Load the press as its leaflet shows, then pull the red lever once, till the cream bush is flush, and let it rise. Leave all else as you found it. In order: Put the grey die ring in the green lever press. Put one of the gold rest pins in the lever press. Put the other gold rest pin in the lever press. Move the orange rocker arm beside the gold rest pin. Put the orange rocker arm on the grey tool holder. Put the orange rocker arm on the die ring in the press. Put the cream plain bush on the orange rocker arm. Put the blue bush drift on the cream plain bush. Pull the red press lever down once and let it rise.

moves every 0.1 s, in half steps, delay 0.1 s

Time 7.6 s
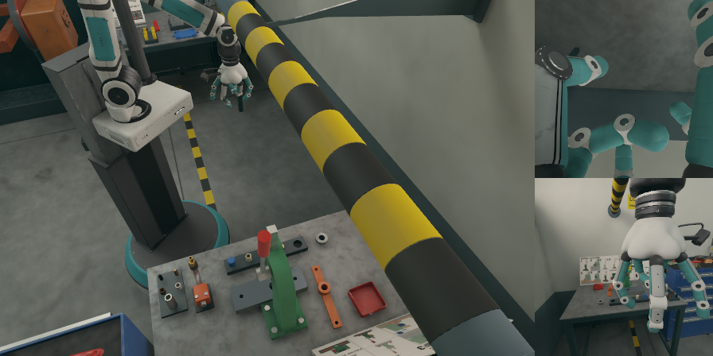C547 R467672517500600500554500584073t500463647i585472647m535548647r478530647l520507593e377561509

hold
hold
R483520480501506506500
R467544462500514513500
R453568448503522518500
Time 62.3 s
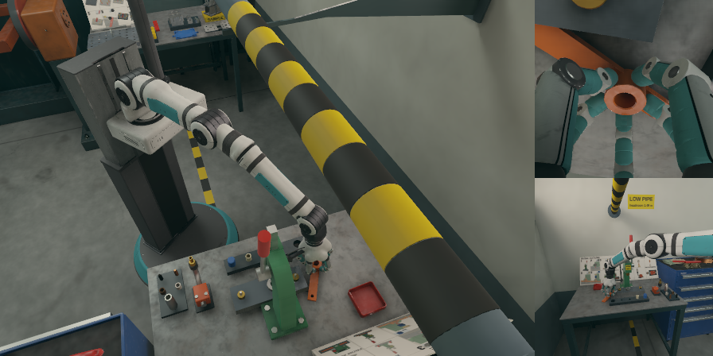C547 R535754391512599498547497588033t500477646i524492646m515521646r485520646l478492646e454652450

R498420506500502497500t500521488i471511481m484475482r518475480l528511481
R510424529501514498500t500522487i470511480m483474481r519474480l529511480
R523440553500526500500r518474480
R534468575499536502500
R538486586500544500500
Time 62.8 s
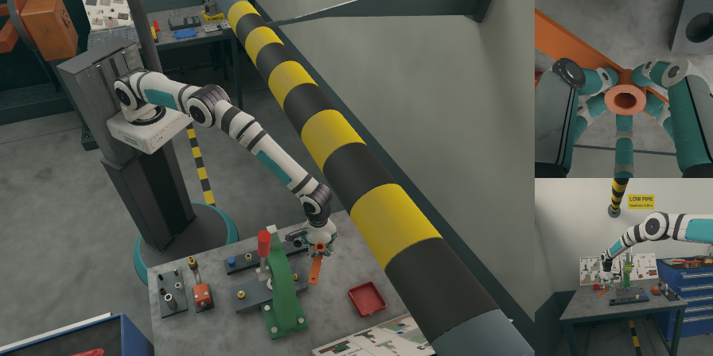C547 R539737399512599496559496581033t500477646i524492646m515521646r486520646l478493646e455634454

R529496584500548500500
R512494570500550500500
R465496536500548500500
R419498500500548500500
R396498481502548501500
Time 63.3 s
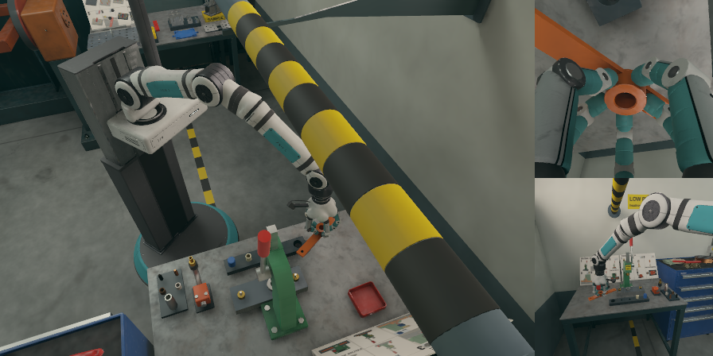C547 R539738415509599491588496547033t500477646i524492646m515521646r486520646l478493646e458623464

R399502481502546501500
R418518486500538500500
R441532490500526500500
R468534494502514501500
R487528500
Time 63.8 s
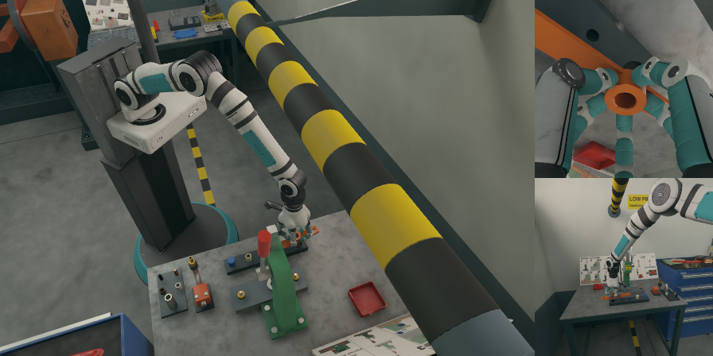C547 R518743411506599489599496514033t500477646i524492646m515521646r486520646l478493646e451612460

R497512500
Ri470512480m483474481r517473480l528512480
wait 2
R497496500
hold
R497496500
R496496499
hold
